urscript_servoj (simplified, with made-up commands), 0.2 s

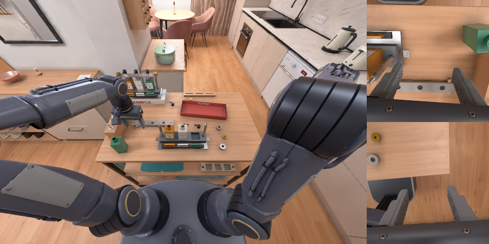R joints -53 28 -104 94 15 78 -51, 351 -419 260, 0 0 -100, 0 -100 0, 56. L joints 14 9 23 107 -25 69 15, 390 233 205, 0 -1 -100, 7 100 -1, 72. Torso joints 578. Base. Head 0 53. Camera 47 0 684, 61 0 -80, 0 -100 0
right: servoj([-0.9214, 0.4928, -1.8204, 1.6418, 0.2574, 1.3528, -0.8860])
right: rq_move(126)
left: servoj([0.2513, 0.1582, 0.4059, 1.8730, -0.4306, 1.2087, 0.2574])
left: rq_move(89)
set_torso([0.578])
set_base([0.000, 0.000, 0.0000])
set_head([-0.0005, 0.9188])

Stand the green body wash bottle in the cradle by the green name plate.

right: servoj([-0.9223, 0.4930, -1.8213, 1.6422, 0.2575, 1.3523, -0.8860])
left: servoj([0.3540, 0.1125, 0.3876, 1.9035, -0.4279, 1.1719, -0.2613])
set_head([0.0017, 0.9180])
